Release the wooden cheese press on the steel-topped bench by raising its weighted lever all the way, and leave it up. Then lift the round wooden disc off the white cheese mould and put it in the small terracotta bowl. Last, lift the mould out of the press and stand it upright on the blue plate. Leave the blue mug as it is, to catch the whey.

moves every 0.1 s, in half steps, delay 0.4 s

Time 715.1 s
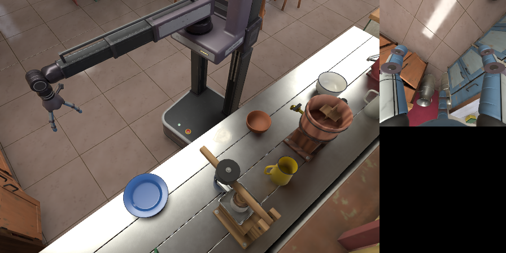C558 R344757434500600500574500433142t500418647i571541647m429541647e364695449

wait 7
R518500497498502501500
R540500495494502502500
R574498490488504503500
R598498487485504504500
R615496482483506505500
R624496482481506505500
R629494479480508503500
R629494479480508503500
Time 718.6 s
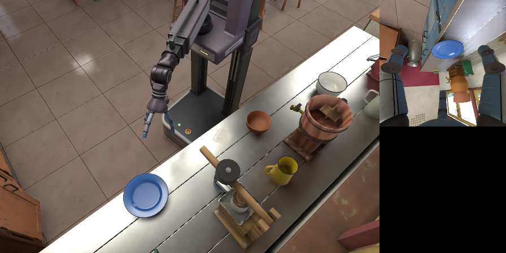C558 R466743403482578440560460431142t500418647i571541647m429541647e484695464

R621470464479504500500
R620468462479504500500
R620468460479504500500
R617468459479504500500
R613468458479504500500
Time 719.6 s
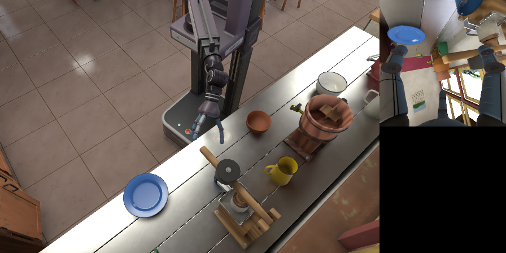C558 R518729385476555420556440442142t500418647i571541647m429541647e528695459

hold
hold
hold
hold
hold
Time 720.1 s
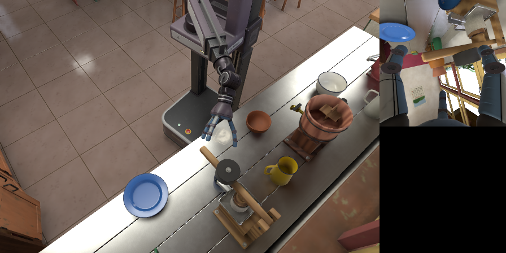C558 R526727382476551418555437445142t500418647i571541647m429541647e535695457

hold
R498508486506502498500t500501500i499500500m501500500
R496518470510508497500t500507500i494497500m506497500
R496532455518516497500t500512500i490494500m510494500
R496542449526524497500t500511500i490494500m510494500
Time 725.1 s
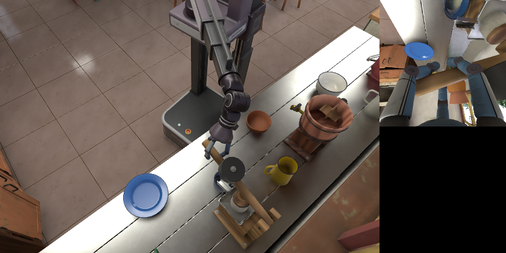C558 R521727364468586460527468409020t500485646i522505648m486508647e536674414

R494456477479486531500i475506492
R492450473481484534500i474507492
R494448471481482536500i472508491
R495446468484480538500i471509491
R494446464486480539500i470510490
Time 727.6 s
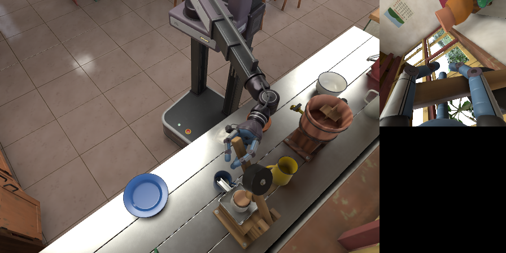C558 R535677333446504416575548454019t500484646i514515648m486508647e560674409

R581452405498496546500i494498498
R585460404502498543500i496498498
R584468408503500541500
R576478416506502536500i499499500
R564486426507504531500i500499501
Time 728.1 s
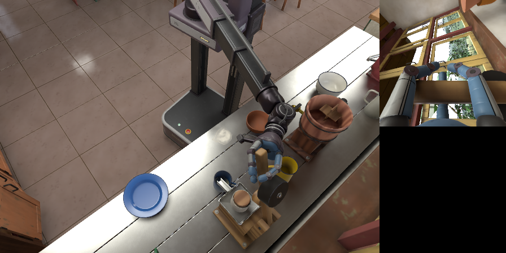C558 R548665315453485413556570457016t500484646i510512646m486508647e569674392

R552492440507504525500t500500501i503497501
R544496448508504521500i505497501
R534500459509502516500
R528502465508502512500t500500499
R520502476505502509500t500500499
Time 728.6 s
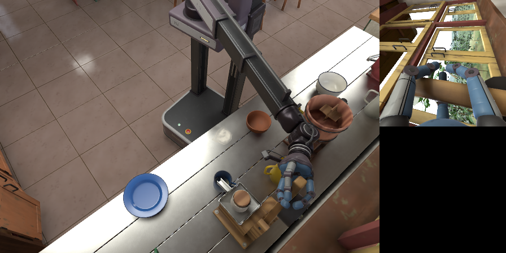C558 R564660297457477413535585460015t500484647i509510646m486508647e582674374

hold
hold
hold
R505502503t500498500i503502500m498501500
R507504509502500499500t500492500i508505500m493504500
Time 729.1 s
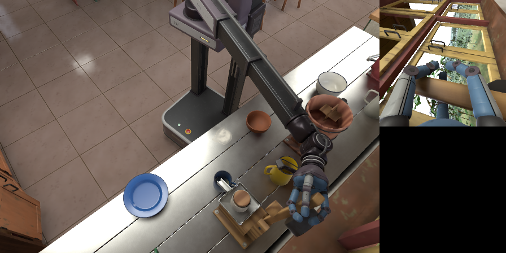C558 R569660291457477413527589463017t500483647i513508647m486508647e587674367

R510506520t500485500i512507500m488507500
R514506536503500497500t500478499i515509500m485509500
R524510562503500495500t500475498i516509500m483509500
R527518582506500492500t500474496i517510500m483510500
R520534588510498483500t500484500i517510500m483510500
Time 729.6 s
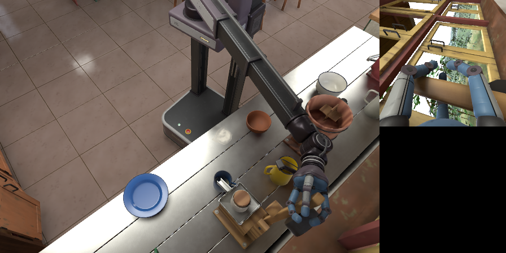C558 R570661291457478412527589464031t500475647i519511646m481511647e587674369

R506550579515496473500t500493501i514508500m487508500
R494562566517494464500t500500502
R489568559518494460500t500502501i504502500
R486570554519496457500
R485572550519496457500
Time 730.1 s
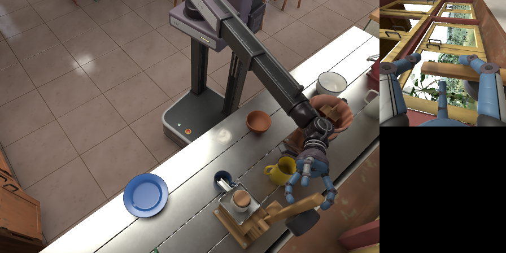C558 R575666307457487411536588470088t500444646i543525647m457525647e591674385

R483572544519498457500
R482572540520498459500
R481570536520500459500
R481570534522502459500
R481568530521504457500
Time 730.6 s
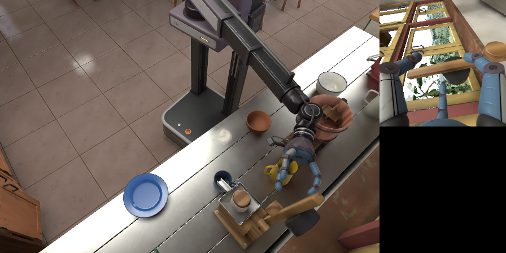C558 R572682319460513409563576483092t500446646i547527647m453527647e586674398

R480566526522504459500
R479564520522506459500
R478562519522506461500
R477560515522508461500
R477558513522508461500
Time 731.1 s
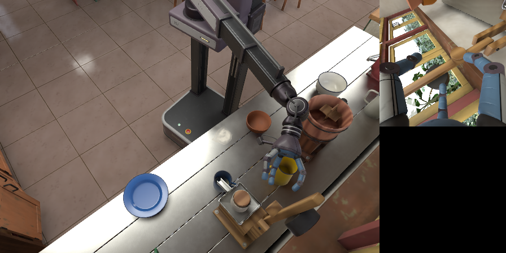C558 R568698327467538414584554492092t500446646i547527647m453527647e578674403

R475556507524510460500
R476554505524510460500
R475552501525512462500
R476548496525512462500
R475544492525514464500
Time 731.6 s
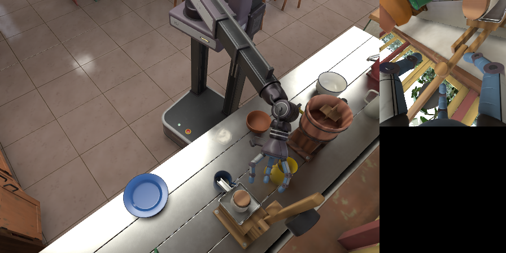C558 R563712330478560423596527493092t500446646i547527647m453527647e568674401

R474542489526514466500
R473538485528516465500
R472536483528516465500
R471530479526516468500
R473526478525514472500
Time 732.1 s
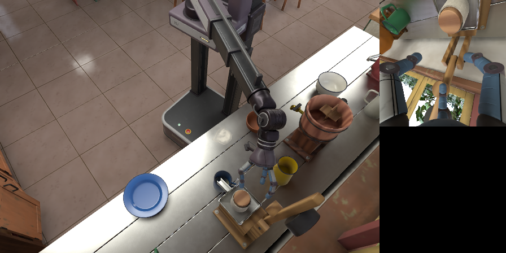C558 R558722330491578438599500486092t500446646i547527647m453527647e557674392

R478518481521512478500
R486512485516508483500
R492506492
hold
hold
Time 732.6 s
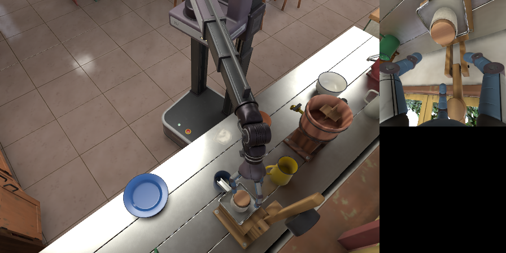C558 R553729326504589455594482473092t500446646i547527647m453527647e546674378

hold
hold
hold
hold
R500504500
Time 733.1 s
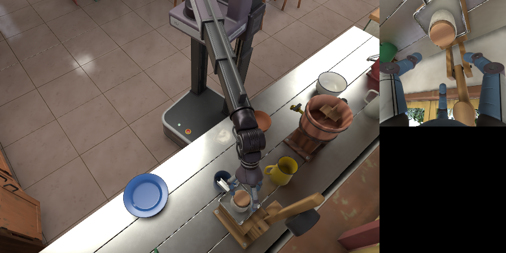C558 R552730325507591458593479470092t500446646i547527647m453527647e543674375

R500516500e500516500
R500534500e500534500
R500552500e499546496
R500566500e500554494
R500568500e500556492
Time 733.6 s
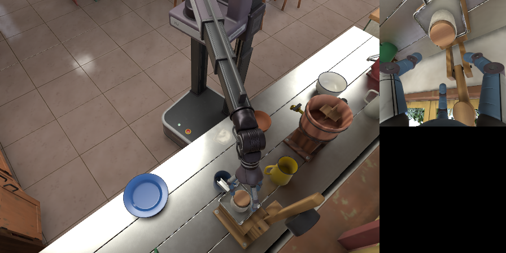C558 R552731325507591458593479470092t500446646i547527647m453527647e543675375

R500566500e500554494
R498560501e500554500
R498550501e498552507
hold
hold
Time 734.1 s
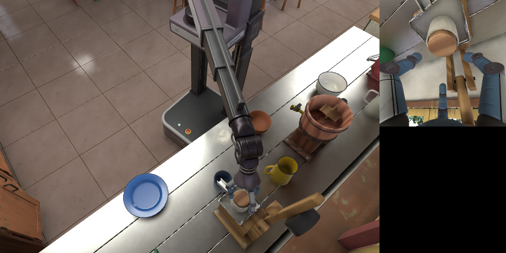C558 R552743325507591460593480470092t500446646i547527647m453527647e543687374

R500500500
hold
hold
hold
Rt500505500i496498500m504498500
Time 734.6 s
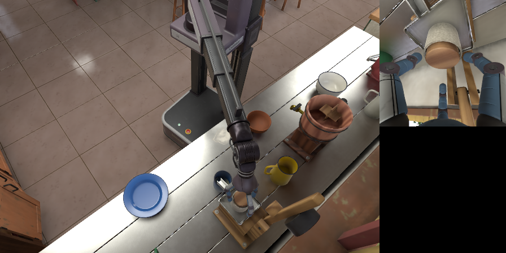C558 R552749325507591458593479470092t500446646i547527647m453527647e543693375

Rt500511500i491495500m509495500
Rt500512500i490494500m510494500
Rt500501500i499499500m501499500
Rt500505499i494496499m506496499
Rt500507499i490494498m509494498
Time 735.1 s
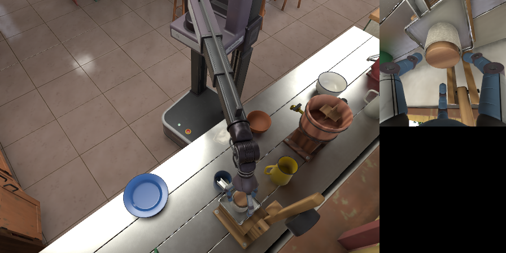C558 R552749325507591458593479470084t500450647i544525647m456525647e543693375

Rt500512498i486492497m513492497
hold
Rt500512498i488489497m508496498
Rt500510499i492489498m502499500
Rt500508499i495490499m498501501
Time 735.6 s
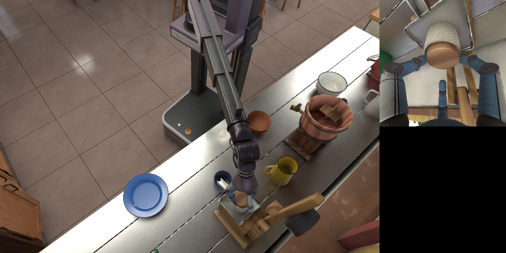C558 R552749325507591458593479470065t500458646i536523646m469518645e543693375

Rt500506500i497491500m495503502
Rt500504500i498492500m494503502
Ri498494499m495503501
R500498500t500503499i498495499m495503500
R500486500t500503499i498496499m496502500e500486500
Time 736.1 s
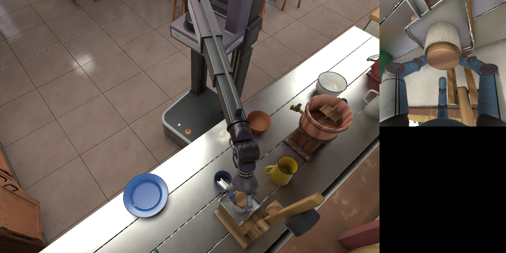C558 R552749325507591458593479470062t500458647i536523647m472516645e543693375

R500474500i496495499m499501500e500474500
R501466502t500506499i492493499m504498500e500466500
R501474502t500510498i488490497m508495498e500474500
Rt500511498i487490497m509495498
Ri489490498m505497499
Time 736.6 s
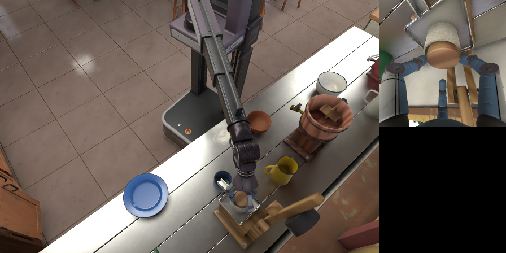C558 R552747325507591458593479470068t500458647i538523647m466519646e543692375

Rt500508499i493490499m500500501
Rt500506499i496491499m496503501
Rt500504499i498492499m494503501
Rt500504499i498494499m494503501
R503500510t500503499i498495499m495503501
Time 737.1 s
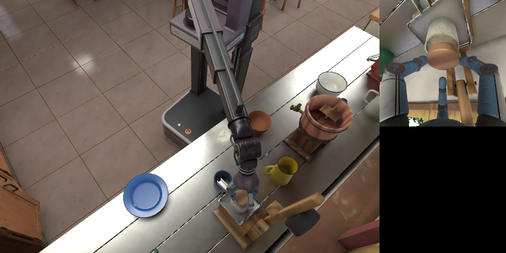C558 R552744325507591458593479470060t500459647i535524647m474515645e543688375

R509500526501498498500i496495499
R521500554503494495500t500506499i493493498m502499499
R531500581505490495500t500509499i490491498m506497499
R539500601505488495500t500511498i488490497m508496498
R542500613505486495500
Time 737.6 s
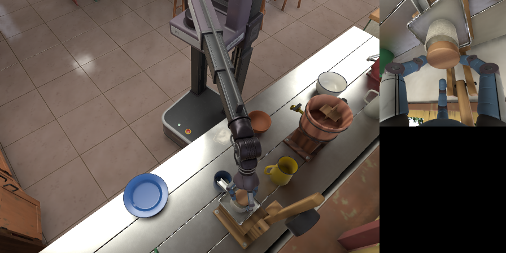C558 R552744327507591459593479471067t500458646i538523647m467519646e544688377

R543502619504486493500t500508499i492490499m501499500
R544502621504486493500t500506499i495491499m497502501
R546502620504486493500t500504499i497492499m495503501
R546500620503486495500i498494499m494503501
R546498620503486495500t500503500
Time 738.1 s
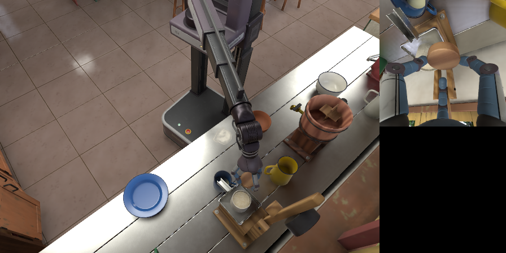C558 R561744348515591462594476478060t500459646i536524646m474515644e546688396

R546498620503486495500
R546498620502486493500t500506499i492492499m502499500
R546500620502486493500t500509498i490492498m505497499
R546500620501486496500
R546498620501486496500i492492498
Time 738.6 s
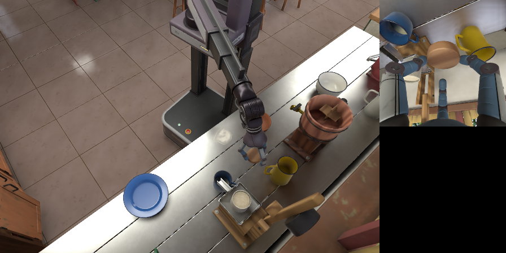C558 R571744375523591466595472488067t500457647i538522647m468519646e551688420

R546498620501486496500t500506499i494491498m499501500
R546496620501486496500t500505499i496492499m497502501
R546498620501488498500t500504499i497494499m495503501
R545498618499488498500t500503500i498495500
R545498616499488498500
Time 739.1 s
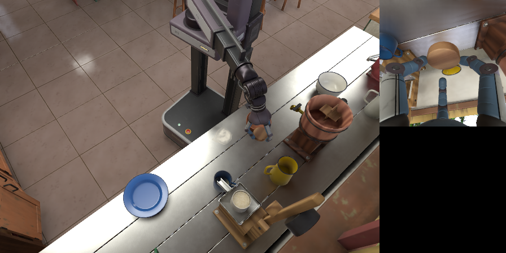C558 R582744402530591470595468498062t500459646i536523647m472516645e555688444

R541498611498488499500t500506499i494492499m502499500
R535498594499490498500t500508499i491491498m504498499
R526500572500492500500i490491498m504497499
R516500541i492492498
R507500519t500506499i493493499m499500501
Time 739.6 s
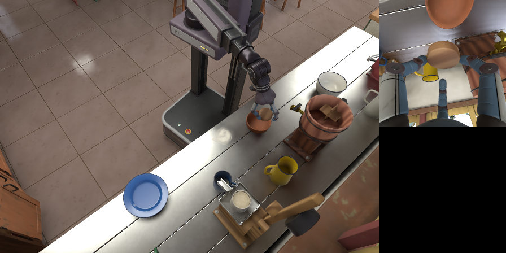C558 R592744428534590472594467507066t500458647i538522647m468519646e560688467

R502500506t500505499i496494499m497502501
Rt500504499i497494499m496503501
Rt500503499i497495499
Rm497502500
Rt500505499i495494499m500500499
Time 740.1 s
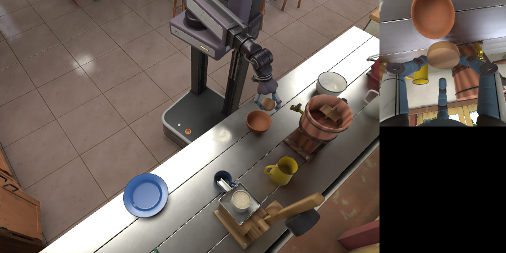C558 R596744438534590473594467510064t500458647i537523647m470517646e562688476

Rt500507499i492492498m504498499
Rt500510499i489491498m507496499
Rt500510498i488490497
Rt500509498i490490497
Rt500507498i494491498m499500500
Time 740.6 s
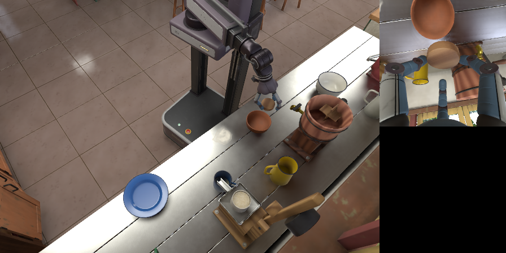C558 R596744438534590473594467510066t500458647i537522647m468519645e562688476

Rt500505499i496492499m496502501
Rt500504500i498494500m494503501
R500504500t500503500i498495500m494503501
R500512500e501514502
R500526500m498501500e501528502
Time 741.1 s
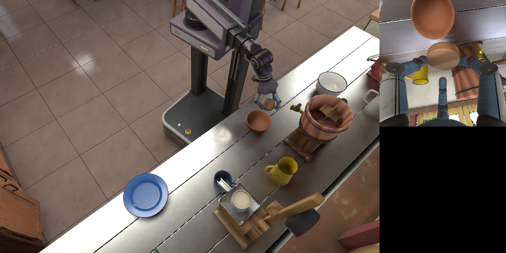C558 R596744438534590473594467510062t500458646i536523647m472516645e562688476

R500540500t500506499i494493499m502499500e500540500
R500554500t500507499i492492498m504498499e504548499
R500566500i492491498m505498499e505554496
R500568500i493492498m503499499e505554496
R500564500498500499500m501500500e504554499
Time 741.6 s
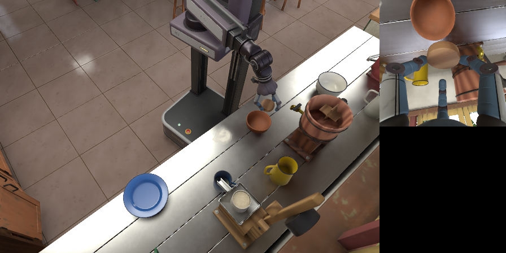C558 R596747438534590473594467510067t500458647i537523647m467519646e562692476

R500564500t500505499i495493499m498501501e500554500
R500564500i496494499m497501501e502554499
R500564500t500504499i497494499e501554498
R500564500i497495499m497501500e501554498
R500564500m498501500e499554498
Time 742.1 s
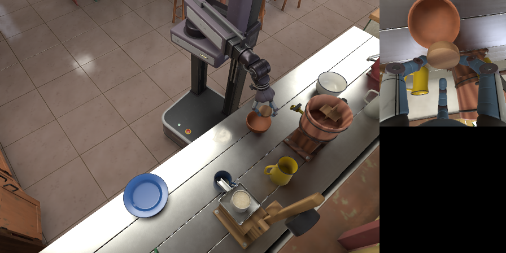C558 R596760438533590473594468510064t500458647i537523647m470517645e562704475

R500562500t500505499i495494499m500501500e499554498
R500562500t500507499i492492498m504498499e500554500
R500564500t500508499i490491498m505497499e500554500
R498560501e498554501
R500550500i492492499m501499500e495554504
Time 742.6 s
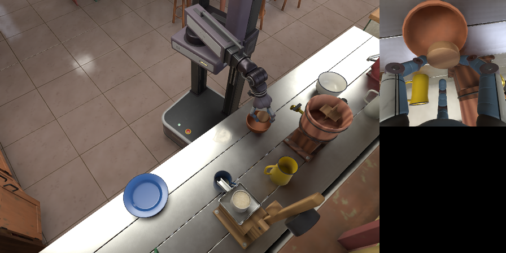C558 R596773438533590473594468510067t500458647i538523647m467519646e562717475

R500536500t500506499i495492499m498501500e495538504
Rt500505499i497494499m497502501
Rt500504499i498495499m496503501
Rt500503500m496502501
hold
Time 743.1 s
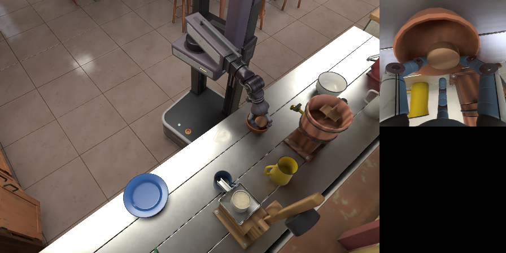C558 R596784438534590472594467510063t500458647i536523647m471516645e562729476

Rt500504499i495494499m500500499
Rt500506499i493493499m503499499
Rt500505499i495495499m502499499
Rt500501500i499499500m500500501
Rt500499500i501500500m497501501
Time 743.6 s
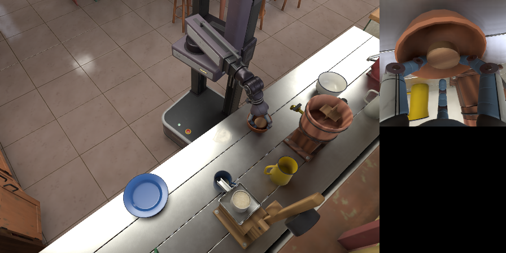C558 R596785438534590472594467510067t500458647i538522647m467519646e562729476

Rt500498500i502501500m497502501
Rt500497500i503501500m497502500
hold
hold
Rm499500500
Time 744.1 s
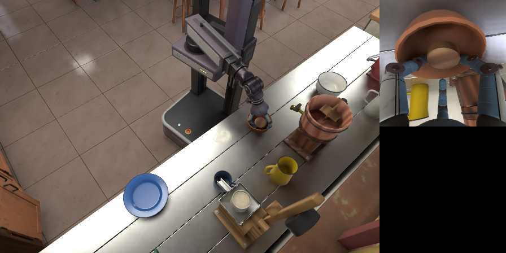C558 R596784438534590472594467510068t500457647i538523647m467519646e562729476

Rt500498500i503502500
Ri504503500
Rt500497500
hold
Ri505503499
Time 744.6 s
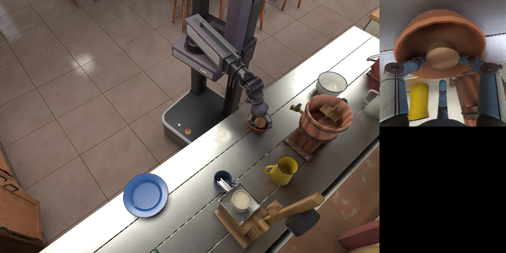C558 R596785438534590473594467510070t500456647i538522647m465520646e562729476

hold
R500498500t500496500i506504499
R500490500i507504500e499490502
R500474500i507505500e499476502
R500454500t500496500e497458503
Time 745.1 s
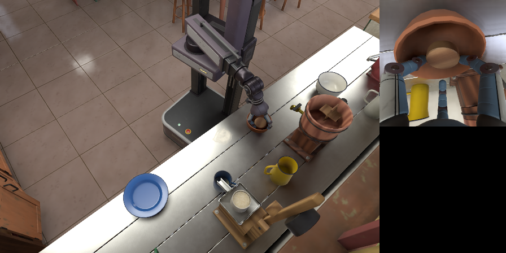C558 R596785438534590473594467510070t500456647i538522646m465520646e562729476

R499438502t500501500i500501500m498501500e493448506
R498432501t500503500i496497500m497502500e493444506
R500430500i495496501e493444506
R500434500e496446501
R500436500e500446500
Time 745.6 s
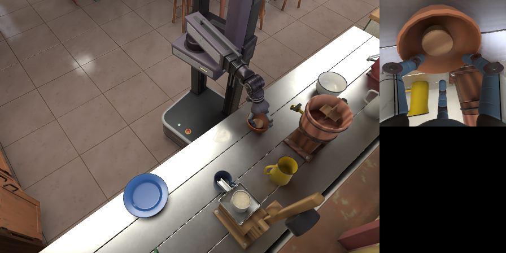C558 R596778438535590472594467510077t500452647i544527646m464520646e562723476

R500438500e500446500
R500444500i499499500e503446497
R500456500e505452495
hold
hold
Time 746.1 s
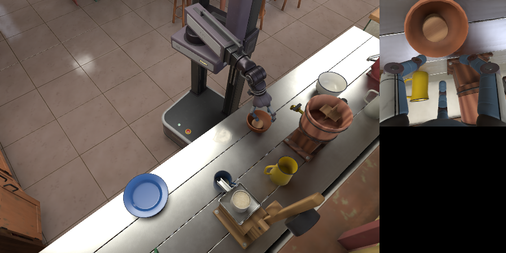C558 R596765438536589471593466511073t500455647i539523647m462522646e561711477

R500500500
hold
hold
R492498486498502501500t500497500i503502500m497502501
R484498465496504501500t500492500i508504500m492505501
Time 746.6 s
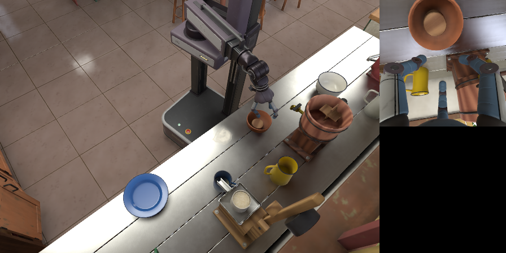C558 R596760438534590472594467510073t500455647i539522647m462522646e562705476

R470496438494508502500t500487500i512507500m488507501
R460496416492512502500m491506500
R451494399490516503500
R447494390488516503500m498501499
R445492386488516503500
R445490386488516501500
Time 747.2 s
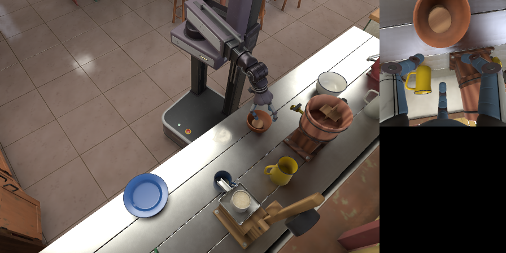C558 R593760431533589469594468508092t500446647i547527647m453527647e560705470

R444490389488516501500
R444488389488516501500
R444488389488516501500
R445486386486516502500
R444486387486516502500
